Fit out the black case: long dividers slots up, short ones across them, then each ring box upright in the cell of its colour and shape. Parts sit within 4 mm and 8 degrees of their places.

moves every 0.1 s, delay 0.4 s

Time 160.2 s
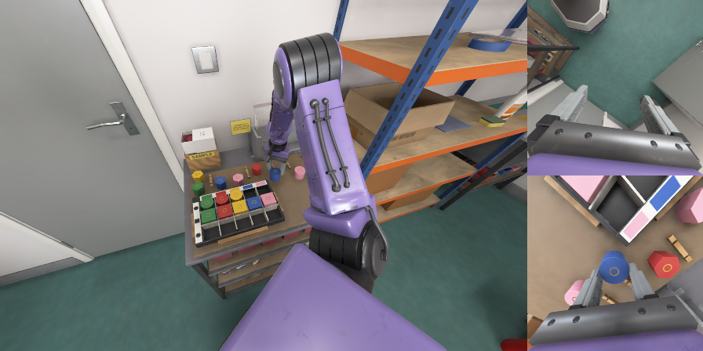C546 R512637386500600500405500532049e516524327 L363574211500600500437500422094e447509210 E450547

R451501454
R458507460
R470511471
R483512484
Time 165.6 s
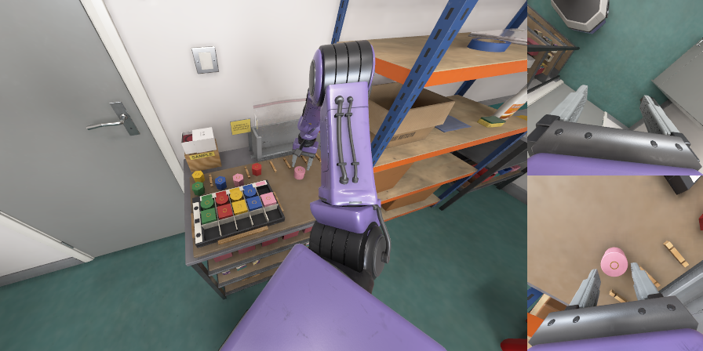C546 R541639395500600500405500531056e532527334 L363574211500600500437500422094e447509210 E450547

R501507500
hold
hold
hold
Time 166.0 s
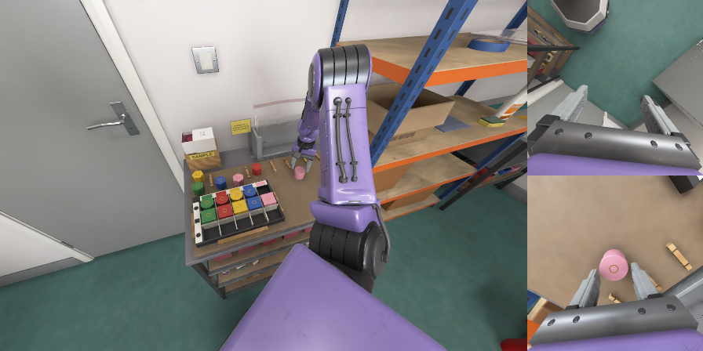C546 R540642394500600500405500531056e532528335 L363574211500600500437500422094e447509210 E450547

R500500500500500500489
hold
hold
hold
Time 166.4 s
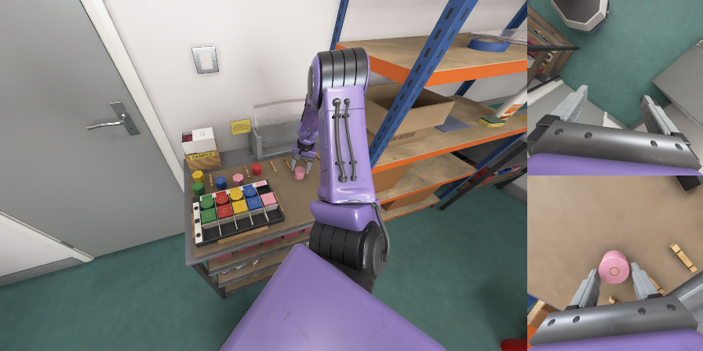C546 R541644394500600500405500532056e532529336 L363574211500600500437500422094e447509210 E450547

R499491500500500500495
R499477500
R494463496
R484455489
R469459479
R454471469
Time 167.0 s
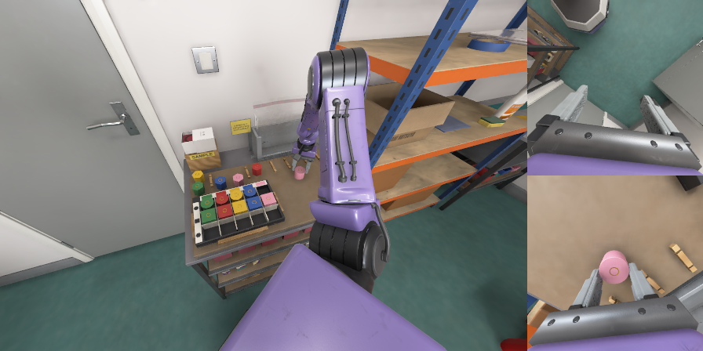C546 R541644394500600500405500532049e532529336 L363574211500600500437500422094e447509210 E450547

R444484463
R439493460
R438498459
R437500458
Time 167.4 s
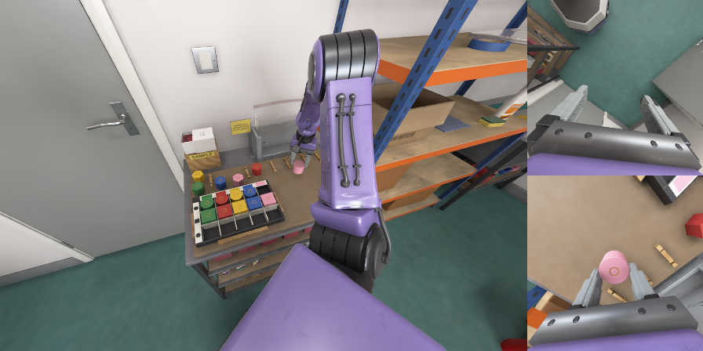C546 R536631392500600501405500532049e529522328 L363574211500600500437500422094e446509210 E450547

R442504461
R450508467
R465511476
R480512487
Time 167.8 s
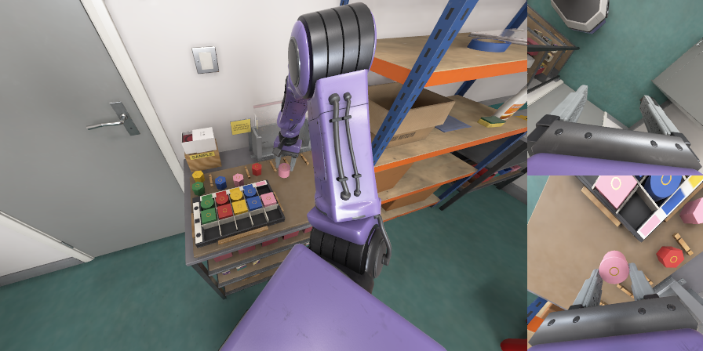C546 R521627381500600501405500532049e519516317 L363574211500600500437500422094e447509210 E450547

R492509494
hold
hold
R500501500
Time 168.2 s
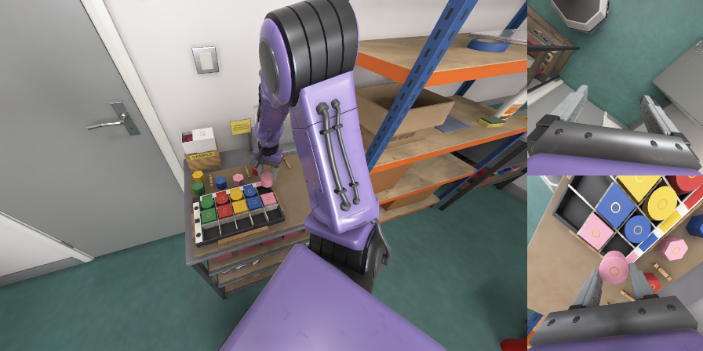C546 R502629368501600501405500532049e511514310 L363574211500600500437500422094e447509210 E450547

hold
hold
R500500500
hold
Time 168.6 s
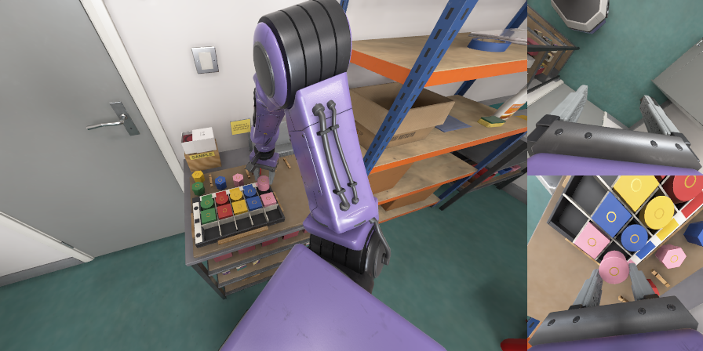C546 R499631367500600500405500532049e509515310 L363574211500600500437500422094e447509210 E450547

hold
R500507500
R500515500499500500500
R500522500
R499524500
R500524500
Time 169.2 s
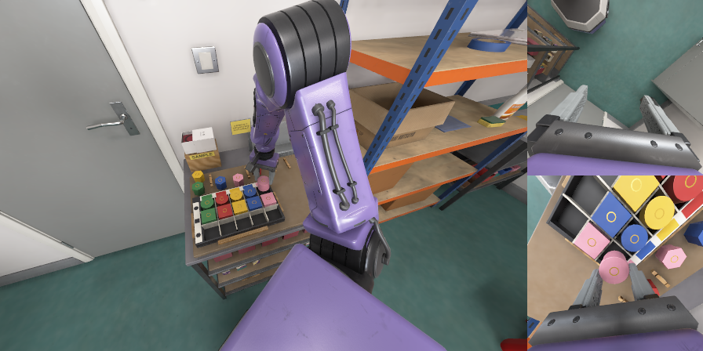C546 R499632367500600500405500532049e509515310 L363574211500600500437500422094e447509210 E450547

R500521500
R500515500
hold
hold
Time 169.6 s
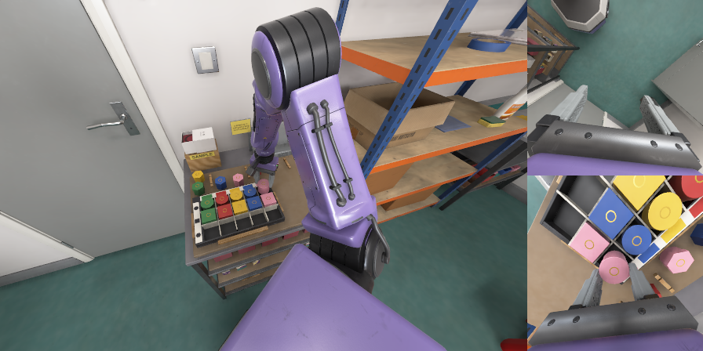C546 R499637367500600499405500532049e508518314 L363574211500600500437500422094e447509210 E450547

hold
R500500499500500500510
R500500499500500500508
R500500500
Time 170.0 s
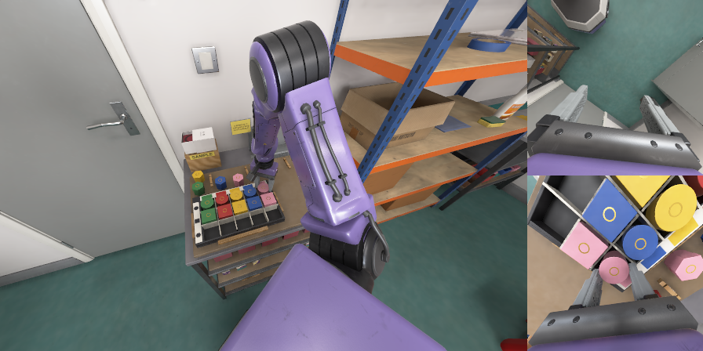C546 R499643367500600499405500532049e508520318 L363574211500600500437500422094e447509210 E450547

hold
R500498500
R499489500e498496492
R494480500500498500500
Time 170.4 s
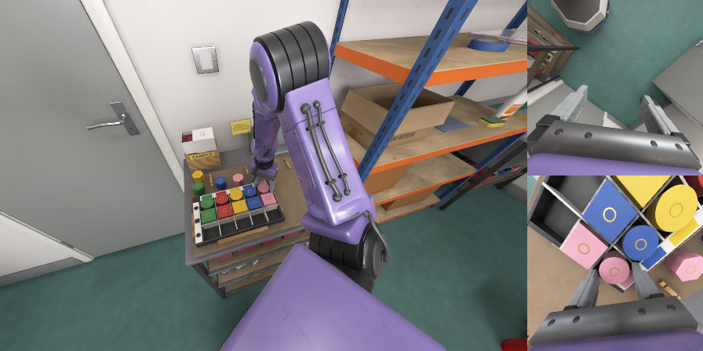C546 R499643367500600499405500532059e508520318 L363574211500600500437500422094e447509210 E450547

R480476500500494500500
R465479500500491500500
R449487500500488500500
R439494501500486500500
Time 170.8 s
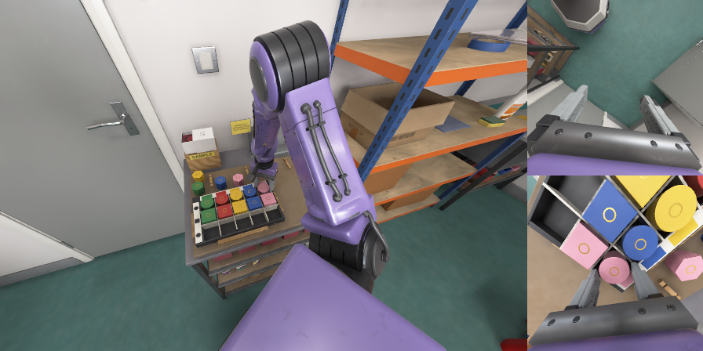C546 R499643367500600499405500532057e508520317 L363574211500600500437500422094e447509210 E450547

R434499501500485500500
R432500501500484500500
R432500500500484500500
R432500500500484501500
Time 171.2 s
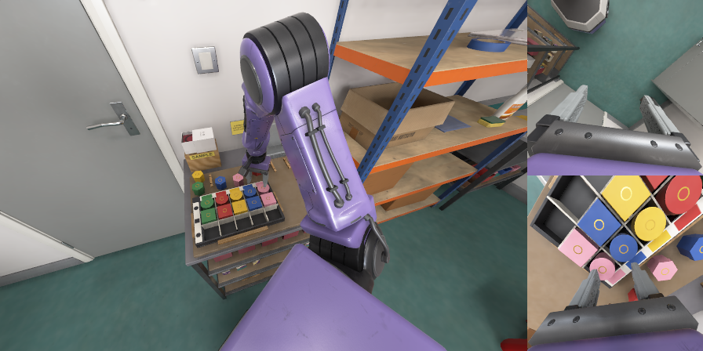C546 R490635367500600500403500524057e504518313 L363574211500600500437500422094e446509210 E450547

R432500500500485501500
R432500501500485501500
R432500501500485501500
R434502501500485501500
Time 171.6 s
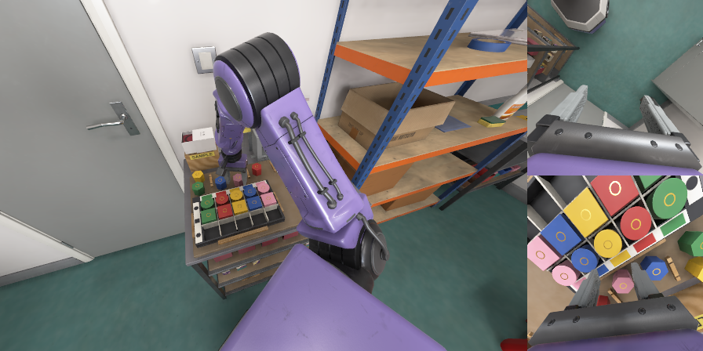C546 R469635367501600500400501507057e496523312 L363574211500600500437500422094e447509210 E450547

R444505500500487501500
R456509500501489500500
R473510500
R487509500
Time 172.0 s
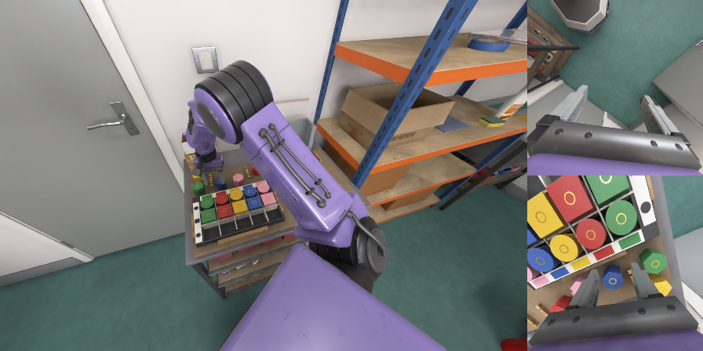C546 R447635367501600499401501490057e488531313 L363574211500600500437500422094e447509210 E450547

R496506501500499501500
hold
hold
R500500500
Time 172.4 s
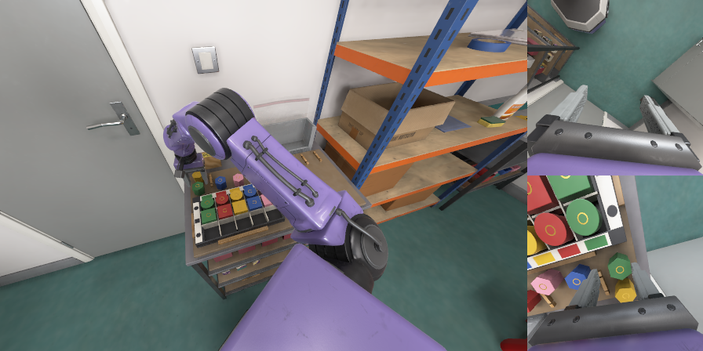C546 R431637367501600500403501477057e482540315 L363574211500600500437500422094e447509210 E450547

hold
hold
R500505500
R500511500500499500500
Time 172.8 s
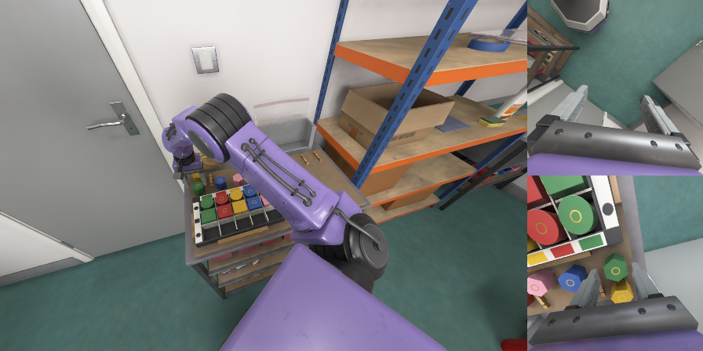C546 R430639367500600500403500476057e481542315 L363574211500600500437500422094e447509210 E450547

R500516500
R500515500
R500510500
hold
hold
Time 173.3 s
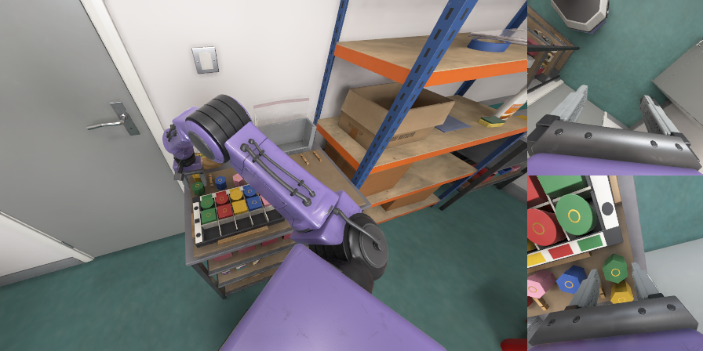C546 R430641367500600500403500475057e481543316 L363574211500600500437500422094e447509210 E450547

hold
R500500500500500500482
hold
hold
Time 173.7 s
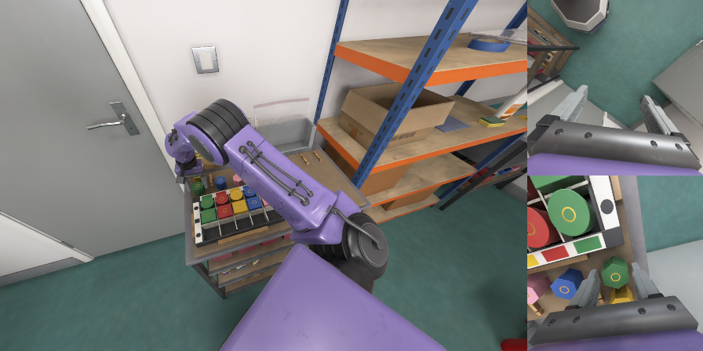C546 R430644367500600500403500475057e480545317 L363574211500600500437500422094e447509210 E450547

hold
R500498500
R500487500500500500494
R501473498
R504461491500496500500
R509457481500492500500e512465478
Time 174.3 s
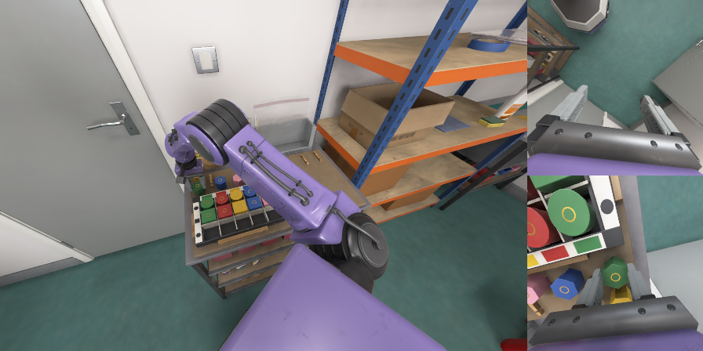C546 R430644367500600500403500475043e480545317 L363574211500600500437500422094e447509210 E450547

R517463466500487500500
R524474453500483500500
R529486444500480499500
R531494440500479499500
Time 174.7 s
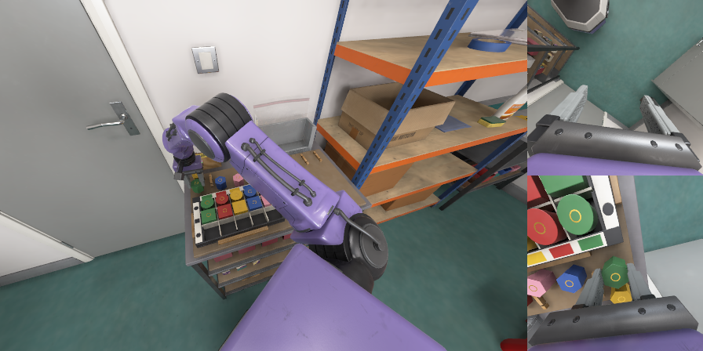C546 R430639367500600500403500475043e482541315 L363574211500600500437500422094e447509210 E450547

R532499438499479499500
R532500438499479499500
R533501438499479499500
R532502440500479499500e530476478
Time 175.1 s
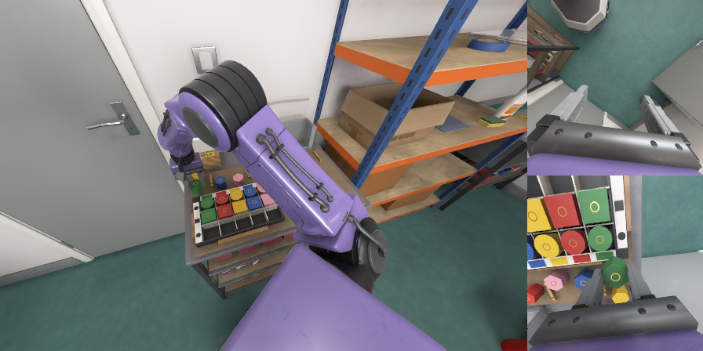C546 R436628354499600500409499459043e488527305 L363574211500600500437500422094e447509210 E450547

R528505447500482500500e526482486
R521509458499485500500
R513511474499490500500
R507511487
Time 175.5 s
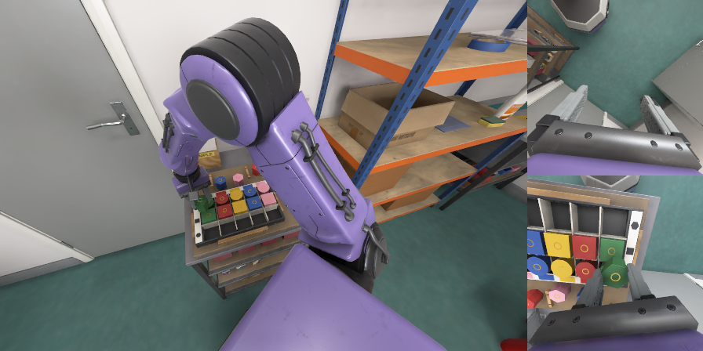C546 R445627337500600500419500441043e496517294 L363574211500600500437500422094e447509210 E450547

R502507496
hold
hold
hold
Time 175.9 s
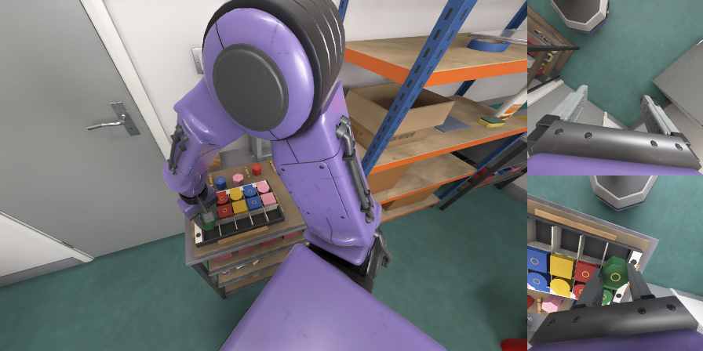C546 R454630320500600500433500426043e502512290 L363574211500600500437500422094e446509210 E450547

hold
R500508500
R500515500
R501522500
R500524500
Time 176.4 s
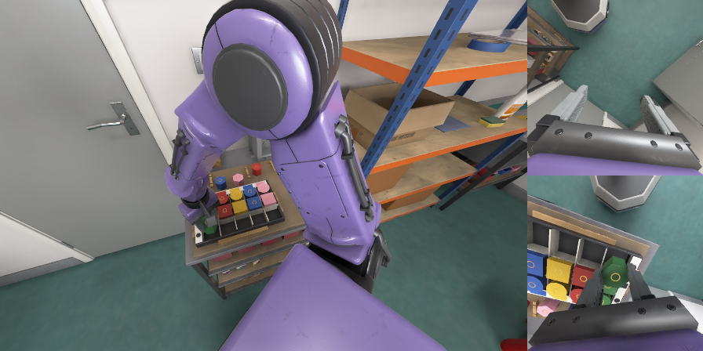C546 R455631319500600500434500425043e502512291 L363574211500600500437500422094e447509210 E450547

R500524499
R500521499
R500515499
hold
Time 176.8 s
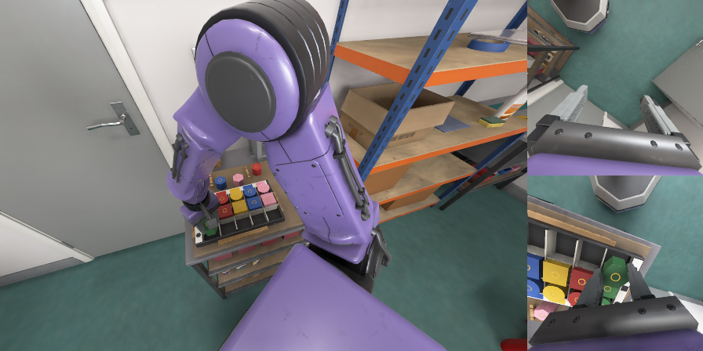C546 R455635319500600500434500425043e499514292 L363574211500600500437500422094e447509210 E450547

hold
hold
hold
R500500500500500500513
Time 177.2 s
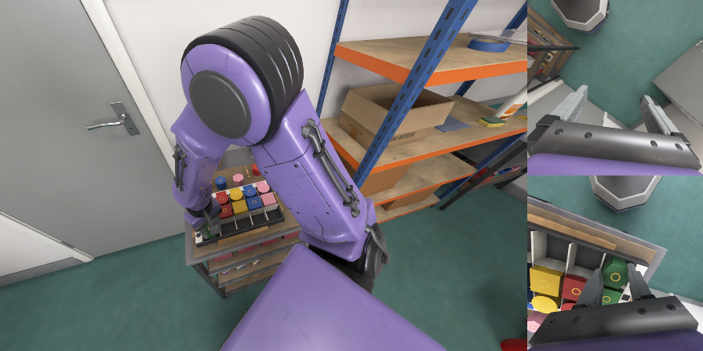C546 R455642318500600500434500425043e495517294 L363574211500600500437500422094e447509210 E450547

hold
hold
hold
R501494501
R502483503
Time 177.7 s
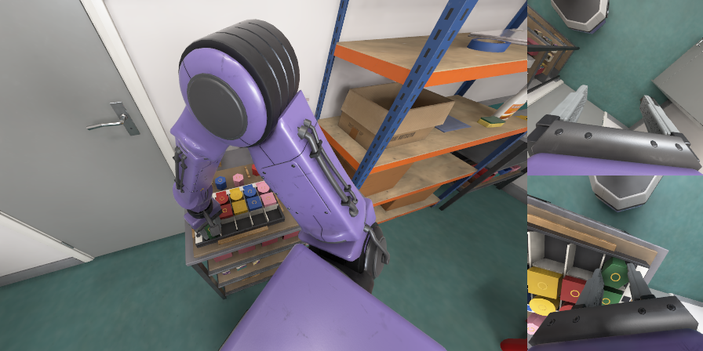C546 R455643318500600500434500425044e495518295 L363574211500600500437500422094e447509210 E450547

R507477513500499500500
R514477529500497500500
R522485544500496500500
R528492556500496499500
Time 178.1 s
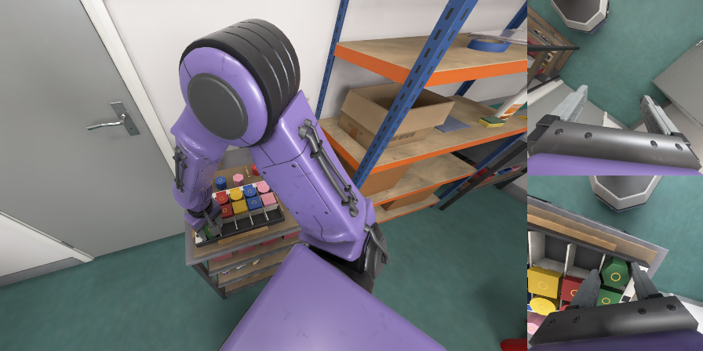C546 R455642319500600500434500425056e495518295 L363574211500600500437500422094e447509210 E450547

R531498562500496499500
R532500565500496499500
R532500565500495500500
R532500566501495500500
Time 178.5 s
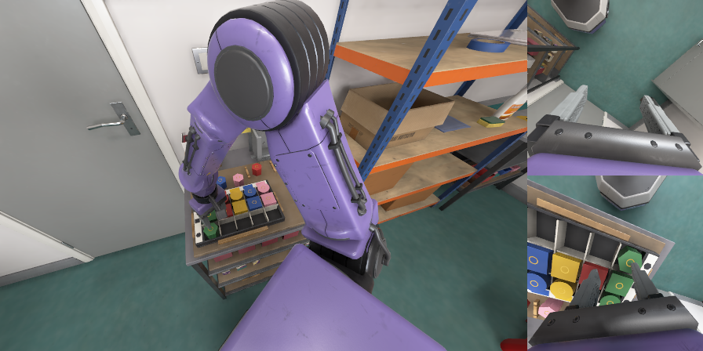C546 R458636326500600500436500423056e501514297 L363574211500600500437500422094e447509211 E450547

R533500566501495500500
R533500566501496500500
R532500565501496500500
R532500565501496500500
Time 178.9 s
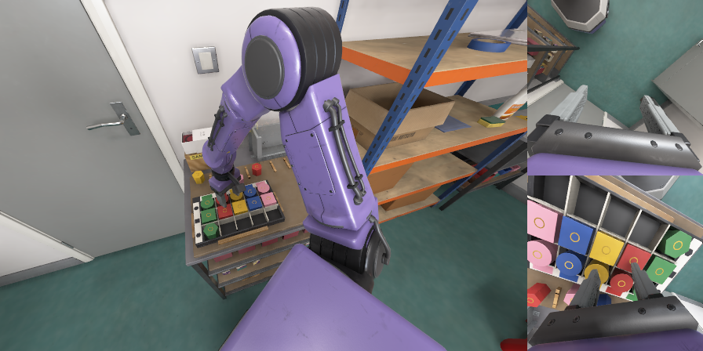C546 R469635348500600499441499420056e507516309 L363574211500600500437500422094e447509210 E450547

R532501565501495499500
R532501565501495499500
R530503560501496499500
R525507551501497500500
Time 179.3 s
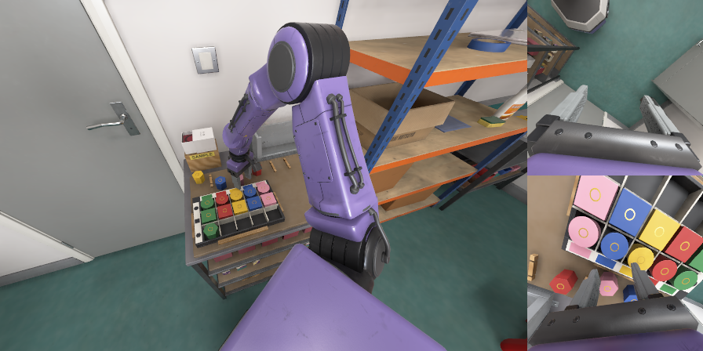C546 R478635367500600499444499417056e514520321 L363574211500600500437500422094e447509210 E450547

R518510536
R510510520500498500500
R503507508
R500503502
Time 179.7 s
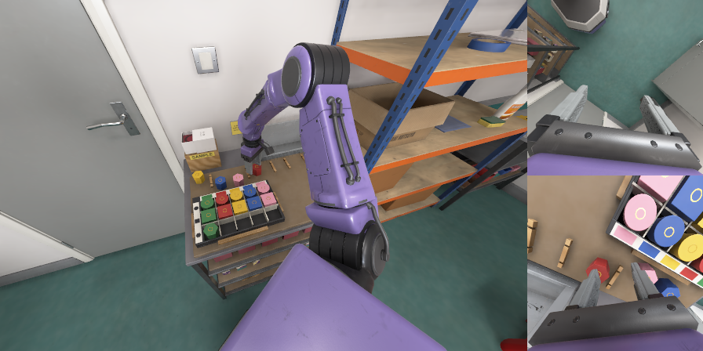C546 R489636390500600500449500414056e520527332 L363574211500600500437500422094e447509210 E450547

R499502500501500500500
R500500500
hold
hold
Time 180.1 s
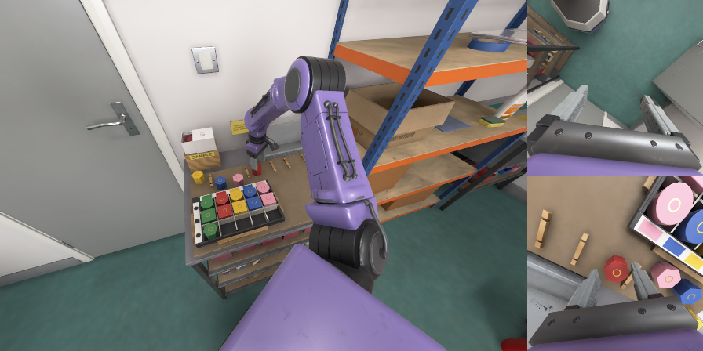C546 R492639397500600499451499413056e522533337 L363574211500600500437500422094e447509210 E450547

hold
R500506499
R500512499
R500516499500499500500
R499515500
R500510500
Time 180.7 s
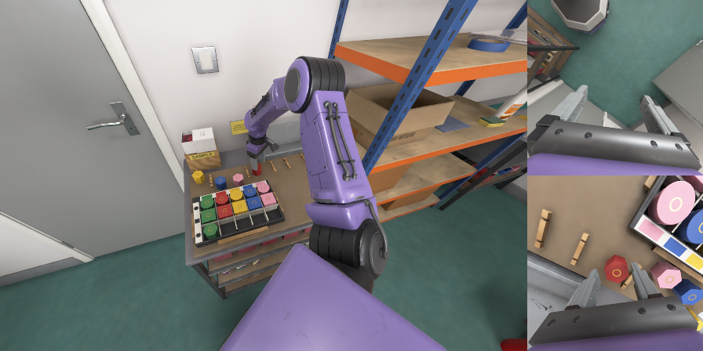C546 R492639397500600500451500413056e522533337 L363574211500600500437500422094e447509210 E450547

R500505500
hold
hold
R500500500500500500482
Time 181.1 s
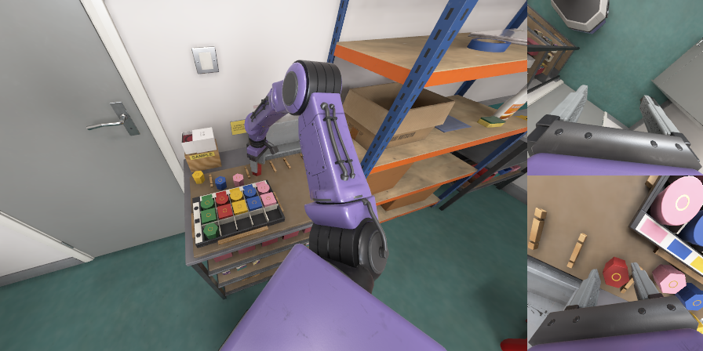C546 R492643397500600500451500413056e521535339 L363574211500600500437500422094e447509210 E450547

hold
hold
hold
R500498500
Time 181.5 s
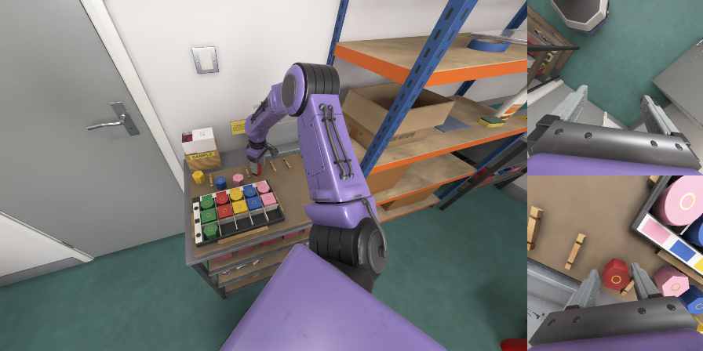C546 R492644397500600500451500413056e521535339 L363574211500600500437500422094e447509210 E450547

R500487500
R499473498
R497460490500501500500
R494456479500502500500
R488463463499503500500
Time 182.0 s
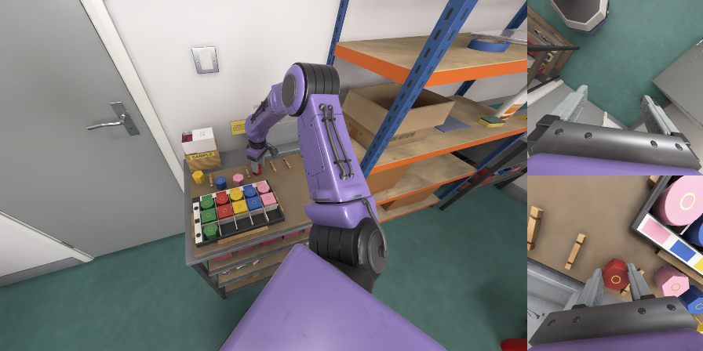C546 R492644397500600500451500413043e521535339 L363574211500600500437500422094e447509210 E450547

R484475449499504500500
R481487440499505500500
R479494435499505500500
R479498433500506500500
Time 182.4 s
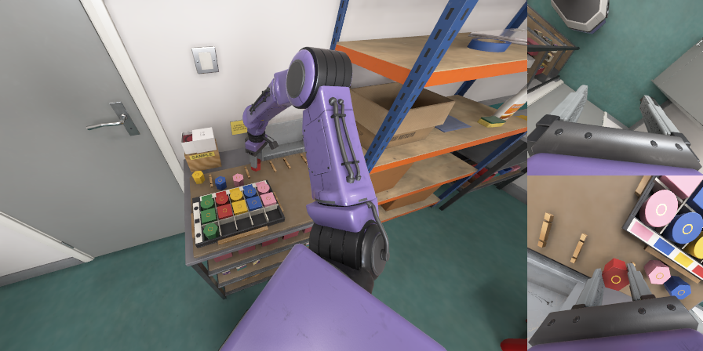C546 R491632393500600501450501413043e523529334 L363574211500600500437500422094e446509210 E450547

R479500433500505500500
R479500433500505500500
R479500433499505500500
R479501433499505500500
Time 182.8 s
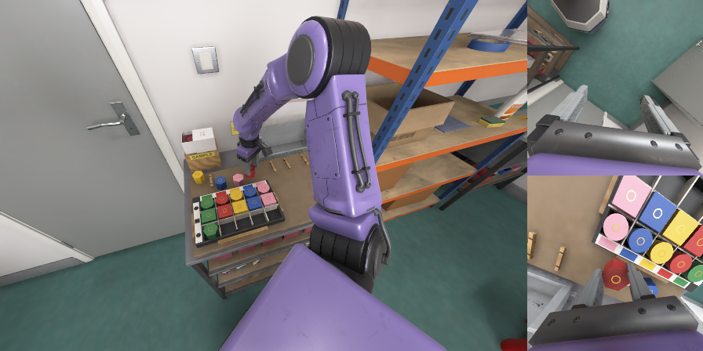C546 R485627375500600500446500416043e521519323 L363574211500600500437500422094e447509210 E450547

R479501432499505500500
R478501432499505500500
R479502434499505500500
R482505443499505500500
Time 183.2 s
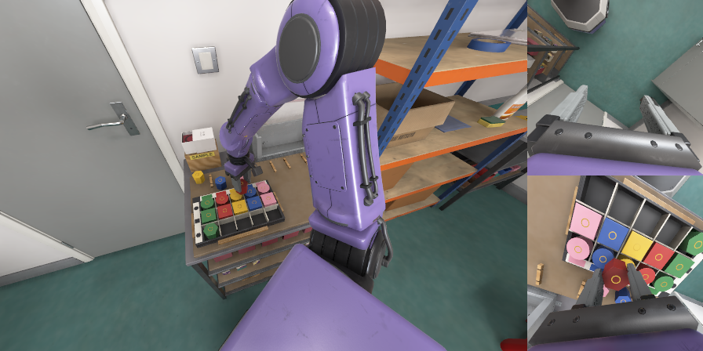C546 R480627356500600501442501419043e517512310 L363574211500600500437500422094e447509210 E450547

R486509456
R491511472499502501500
R495510486499501501500
R498507495
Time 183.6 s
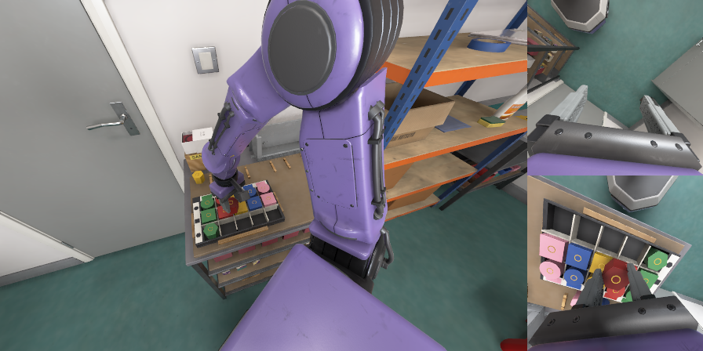C546 R472628332500600501436501423043e513509297 L363574211500600500437500422094e447509210 E450547

hold
hold
hold
hold
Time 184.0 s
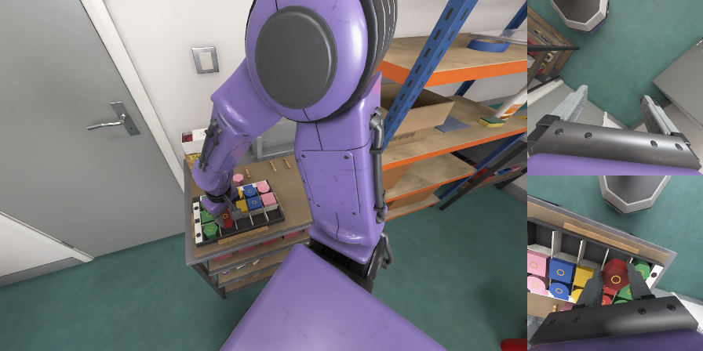C546 R469631323500600500434500424043e510509292 L363574211500600500437500422094e447509210 E450547

R500508500
R500516500
R500522499
R500524500
R500523499
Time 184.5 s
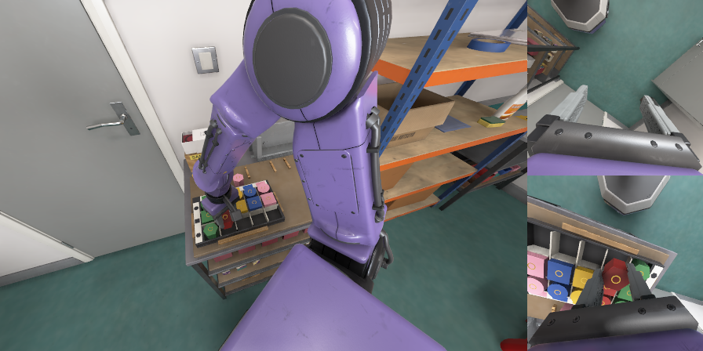C546 R469631323500600500434500424043e510509292 L363574211500600500437500422094e447509210 E450547

R501521499
R501515499
hold
hold
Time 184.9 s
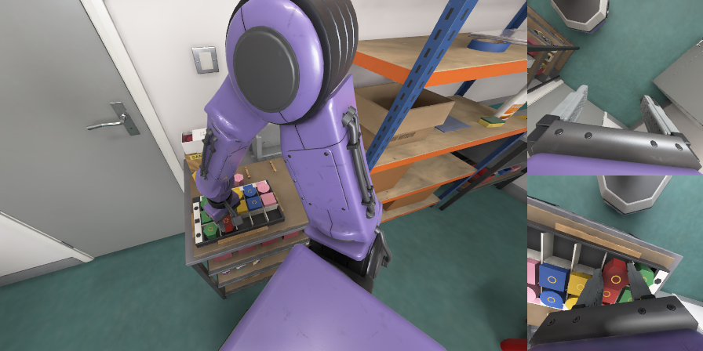C546 R469637322500600500434500425043e506512295 L363574211500600500437500422094e447509210 E450547

hold
R500500500
hold
R500500500500500500513
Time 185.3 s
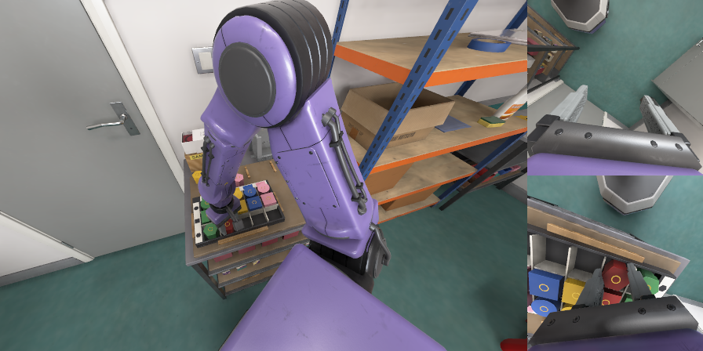C546 R469643322500600500434500424043e502514298 L363574211500600500437500422094e447509210 E450547

hold
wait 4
R499494501
R498483503
R492477512500501500500
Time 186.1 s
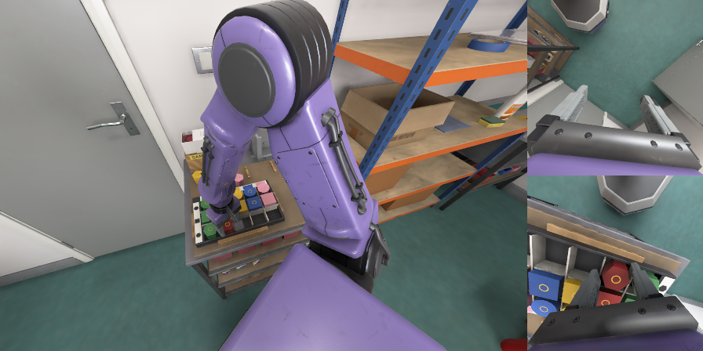C546 R469643322500600500434500424056e502514298 L363574211500600500437500422094e447509210 E450547

R482477526500503500500
R472485540500504500500
R465492551500505500500
R461498557500505499500
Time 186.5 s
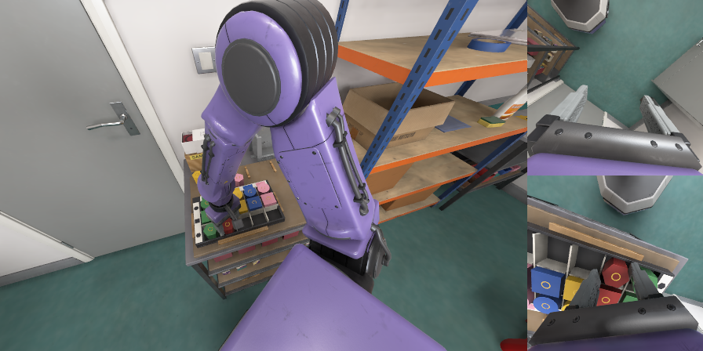C546 R469641322500600500434500424056e503514297 L363574211500600500437500422094e447509210 E450547

R460499559500505500500
R460500559500505500500
R460500559501505500500
R459500559501505500500
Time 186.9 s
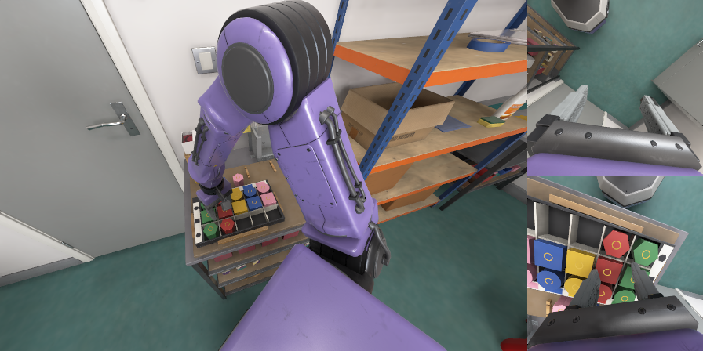C546 R462635333500600500432500427056e502515300 L363574211500600500437500422094e446509210 E450547

R459500559501505500500
R459501559501505501500
R459501559501505501500
R463503555501505501500
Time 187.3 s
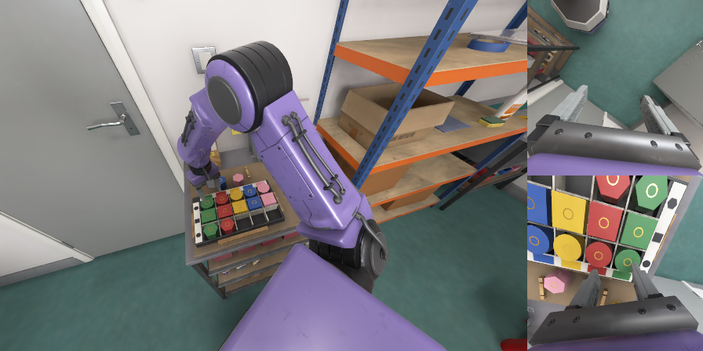C546 R447635354501600499427500431056e495524311 L363574211500600500437500422094e447509210 E450547

R469507546501504501500
R478510532
R487511517
R494508507
